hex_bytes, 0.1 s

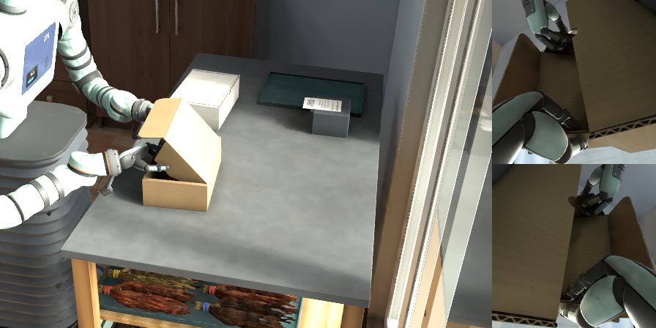R -154 869 1431, 94 18 -29, 34 -44 83, 0, tips 10 29 103, 17 37 103, 4 44 103. L -126 865 1638, 98 18 4, -11 41 90, 0, tips 11 -32 103, 17 -40 104, 4 -47 104. Base. Camera 982, 2 51 86, 100 -4 0

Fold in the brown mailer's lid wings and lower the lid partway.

80F7F97FA800800800FFF7FF79781A80184C82680C81980D800800800800800800FFF800800800800800800800800800800800800
